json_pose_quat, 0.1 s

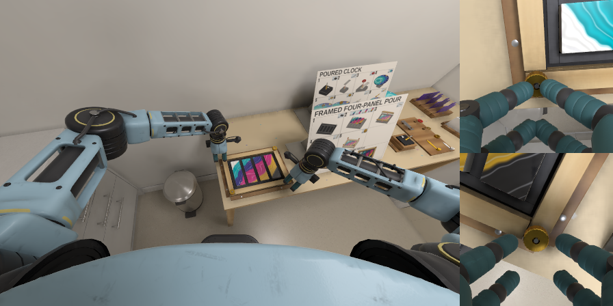R 365 -266 44, 0 0 -100, 63 -78 0, 31, tips 19 -23 131, 19 24 131, -19 23 131, -19 -23 131. L 488 46 46, 0 0 -100, -99 -14 0, 5, tips 21 11 130, 19 -10 130, -19 -6 128, -19 5 128. Base. Head 0 57. Camera 122 -1 648, 54 0 -84, 0 -100 0
{"right": {"position": [0.365, -0.266, 0.044], "rotation": [0.001, -0.943, -0.332, 0.002], "gripper": 0.031, "thumb": [0.019, -0.023, 0.131], "index": [0.019, 0.024, 0.131], "middle": [-0.019, 0.023, 0.131], "ring": [-0.019, -0.023, 0.131]}, "left": {"position": [0.488, 0.046, 0.046], "rotation": [0.001, -0.754, 0.657, -0.002], "gripper": 0.005, "thumb": [0.021, 0.011, 0.130], "index": [0.019, -0.010, 0.130], "middle": [-0.019, -0.006, 0.128], "ring": [-0.019, 0.005, 0.128]}, "base": [0.000, 0.000, 0.000], "head": [0.001, 1.001]}

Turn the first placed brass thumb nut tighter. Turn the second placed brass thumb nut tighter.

{"right": {"gripper": 0.030, "thumb": [0.018, -0.023, 0.131], "index": [0.019, 0.024, 0.132], "middle": [-0.019, 0.024, 0.131], "ring": [-0.019, -0.024, 0.131]}, "left": {"position": [0.484, 0.045, 0.043], "rotation": [0.001, -0.816, 0.578, -0.001], "gripper": 0.000, "thumb": [0.019, -0.008, 0.120], "index": [0.019, 0.016, 0.115], "middle": [-0.019, 0.014, 0.116], "ring": [-0.019, -0.015, 0.116]}, "head": [0.004, 1.000]}
